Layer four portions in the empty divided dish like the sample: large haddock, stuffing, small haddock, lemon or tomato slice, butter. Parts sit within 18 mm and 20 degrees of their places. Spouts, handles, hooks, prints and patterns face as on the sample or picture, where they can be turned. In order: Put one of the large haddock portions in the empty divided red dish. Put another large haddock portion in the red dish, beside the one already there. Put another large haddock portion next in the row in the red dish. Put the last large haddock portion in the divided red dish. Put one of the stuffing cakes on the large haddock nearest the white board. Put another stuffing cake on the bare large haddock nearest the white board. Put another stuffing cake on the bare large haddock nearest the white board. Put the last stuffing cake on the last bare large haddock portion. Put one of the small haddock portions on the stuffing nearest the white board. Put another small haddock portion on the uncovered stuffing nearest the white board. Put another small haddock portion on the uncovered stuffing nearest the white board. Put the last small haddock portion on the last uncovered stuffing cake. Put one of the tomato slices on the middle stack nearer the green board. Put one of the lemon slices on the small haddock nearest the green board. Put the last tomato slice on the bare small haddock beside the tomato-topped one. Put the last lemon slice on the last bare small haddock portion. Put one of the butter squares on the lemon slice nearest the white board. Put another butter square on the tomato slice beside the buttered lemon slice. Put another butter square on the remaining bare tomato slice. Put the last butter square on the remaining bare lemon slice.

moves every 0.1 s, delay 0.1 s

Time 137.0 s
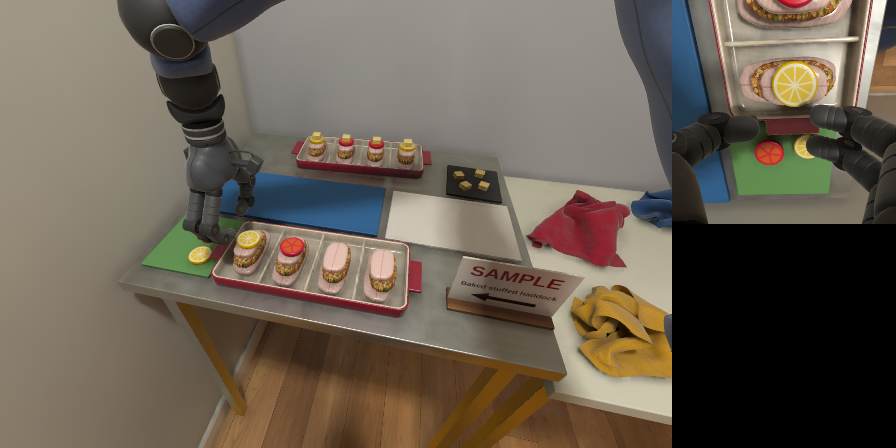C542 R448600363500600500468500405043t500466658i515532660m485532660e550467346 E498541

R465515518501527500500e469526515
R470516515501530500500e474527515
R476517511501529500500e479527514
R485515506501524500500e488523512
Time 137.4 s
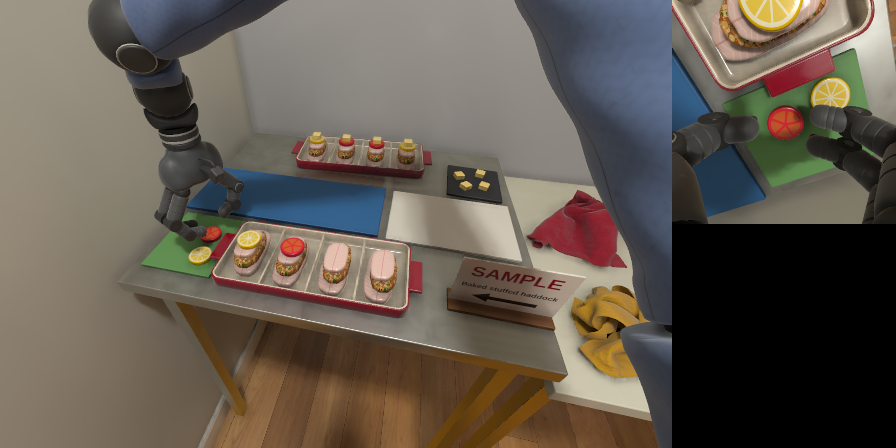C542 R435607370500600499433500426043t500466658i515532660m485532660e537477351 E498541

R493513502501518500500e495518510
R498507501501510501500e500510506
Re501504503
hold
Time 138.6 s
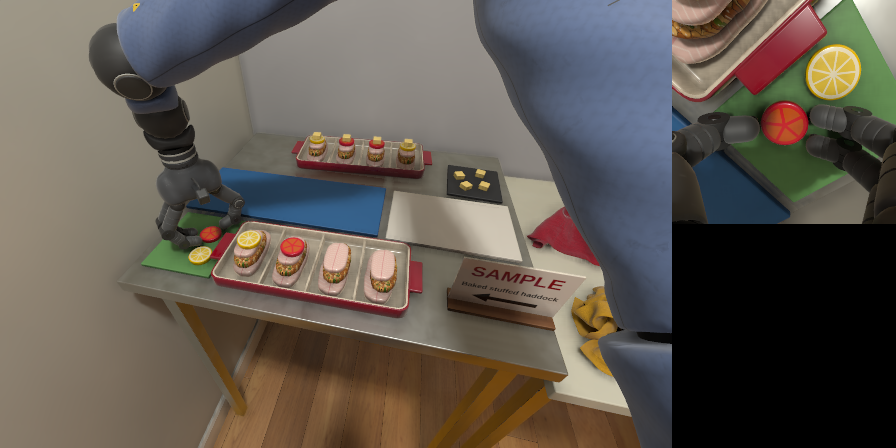C542 R432616372502600501418503442043t500466658i515532660m485532660e531485355 E498541

R499499499
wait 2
R500499499
Rt500506500i500495500m500495500
hold
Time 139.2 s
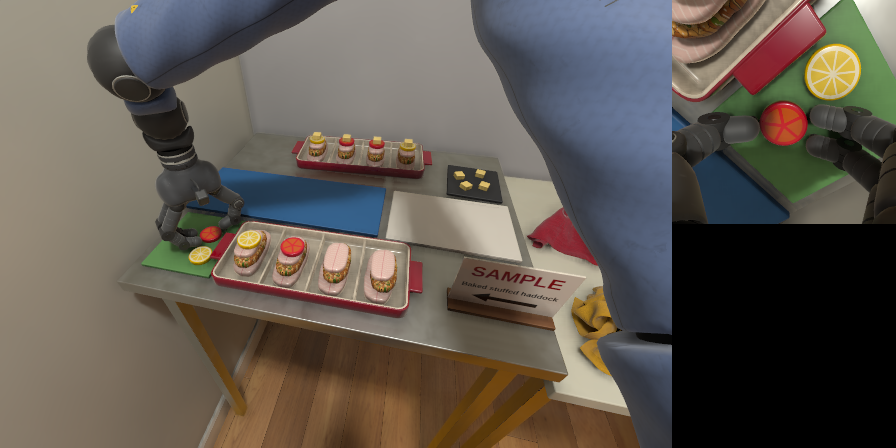C542 R432616372502600501418503442043t500467658i515532660m485532660e530485355 E498541

Rt500505500i500495500m500495500
Rt500498500i500499500m500501500
Rt500499500i500499499m500500499
hold
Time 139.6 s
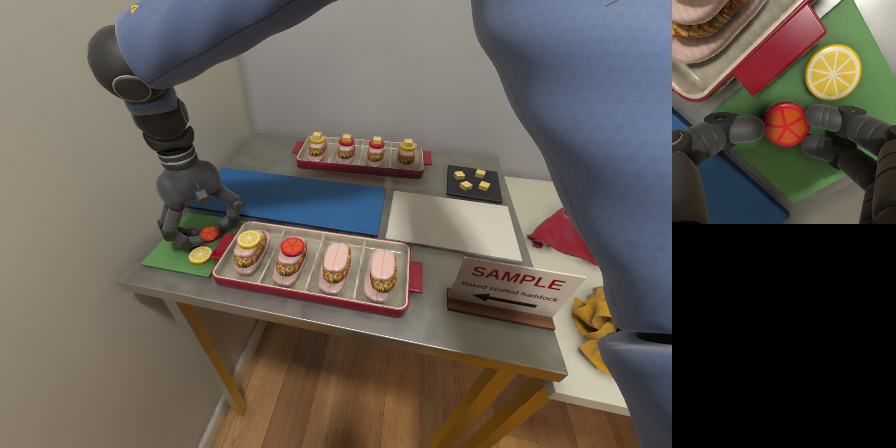C542 R432616372502600501418503442035t500470659i515528661m485528660e530485355 E498541

Rt500502499i500498499m500498500
hold
hold
R499501499
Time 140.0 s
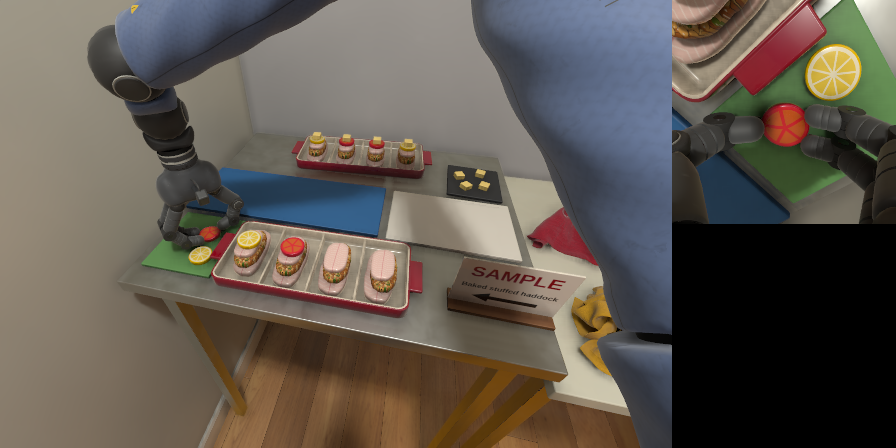C542 R432616372502600501418503442034t500471658i515527660m485527660e530485355 E498541

R499503499
hold
Rm500499500
hold
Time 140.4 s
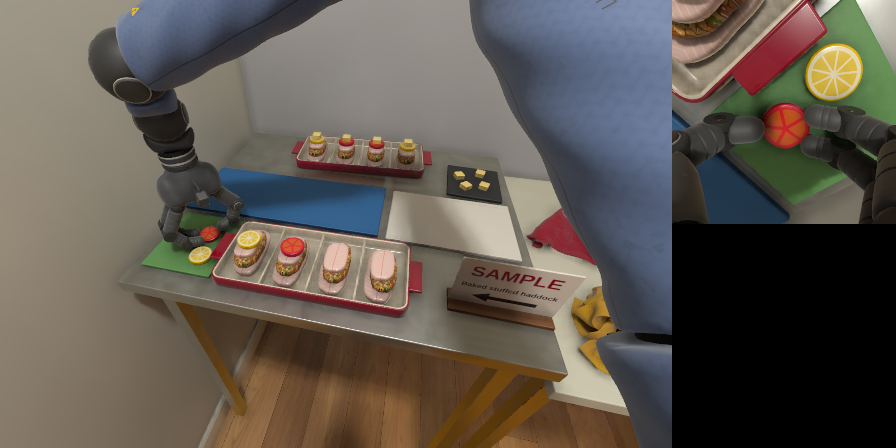C542 R432616372502600501418503442033t500471658i515527659m485526660e530486355 E498541

hold
R500497499
R500492499
R501482498
R504471497
R516464493500498500500e519477489
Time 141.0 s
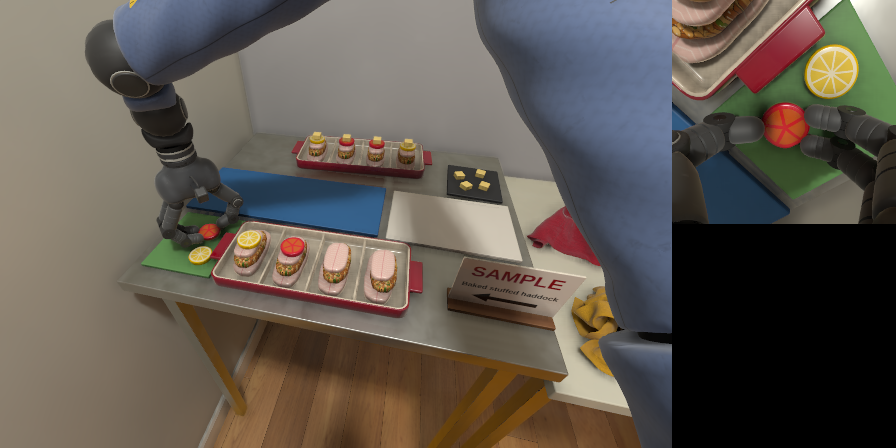C542 R432613372502600501418503442033t500471658i515527660m485526660e531484354 E498541

R530464488500495500500e533473489
R542473485500493500500e544478492
R550485482499492500500e550485495
R552494481499490500500e552491496
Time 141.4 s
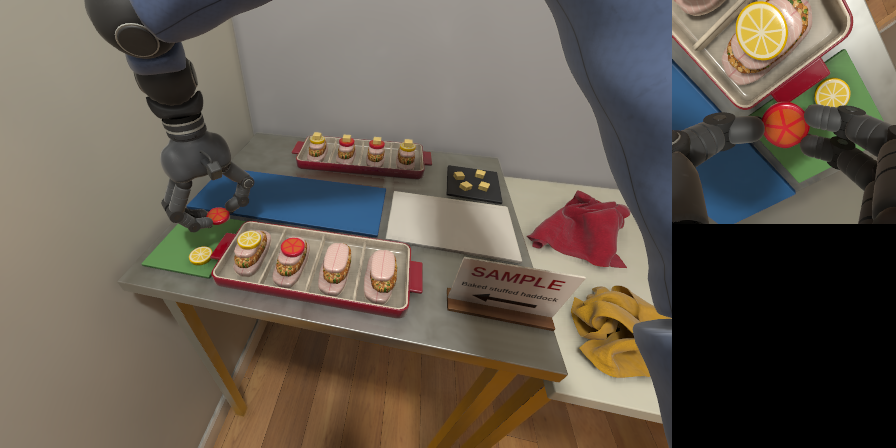C542 R444599368502600502422503437033t500471658i515527660m485526660e545474350 E498541

R553496481499489500500e552492495
R553498481499489500500e552494493
R552498481499490500500e551495491
R552498480498489499500e551496489
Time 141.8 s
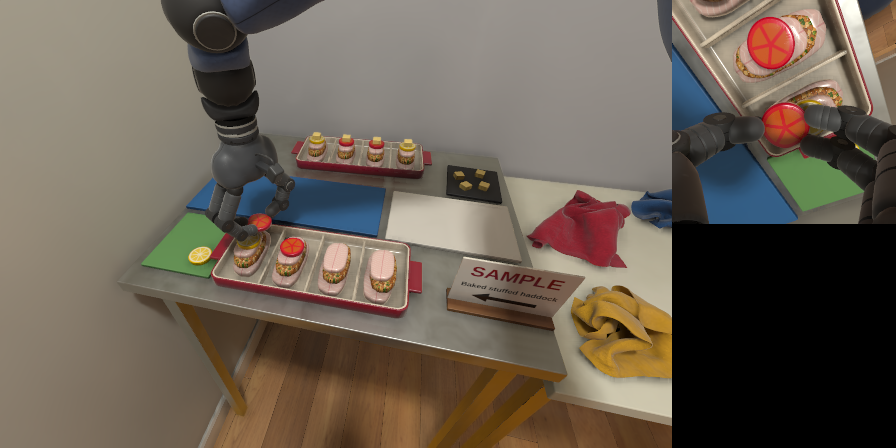C542 R466598360500600502433502426033t500471658i515527660m485526660e568469347 E498541

R552499480498489499500e551498488
R550502481499490500500e549501488
R546506483499491500500e545504490
R535513487499493499500e531508496
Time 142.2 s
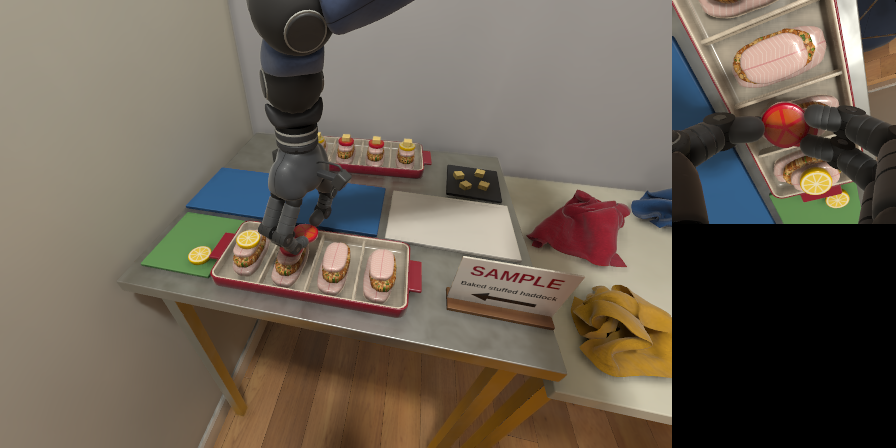C542 R488598353499600501445501416033t500471658i515527660m485526660e590467341 E498541

R521517491499495499500e517510502
R509514495499497499500
R502509498
hold
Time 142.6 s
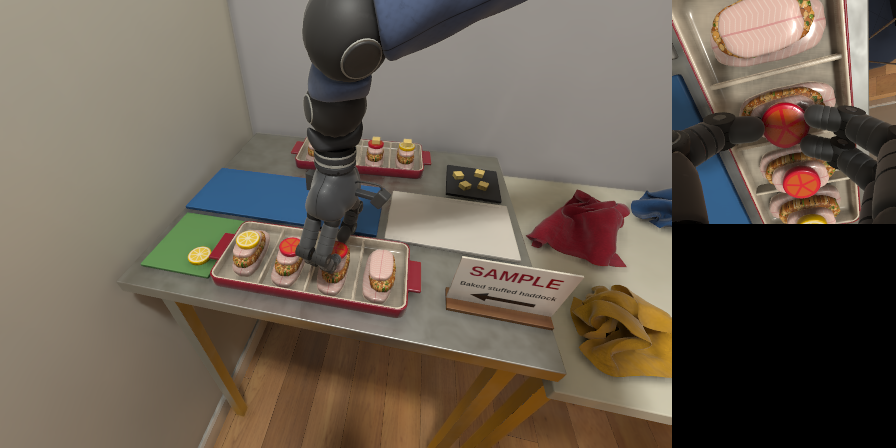C542 R499604349499600500452500412033t500471658i515527660m485526660e599471341 E498541

R499500499
hold
hold
R499499499i500499500
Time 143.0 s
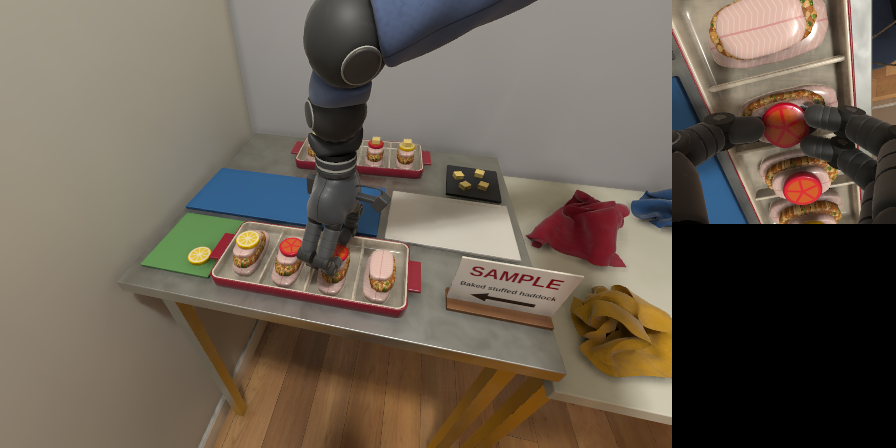C542 R500605349500600500452500412033t500471658i515527660m485526660e599471342 E498541

R499500499t500500499i500499500
Rt500498500i500502500m500502500
Rt500497500i500503500m500503500
R499498499t500496501i500505500m500505500
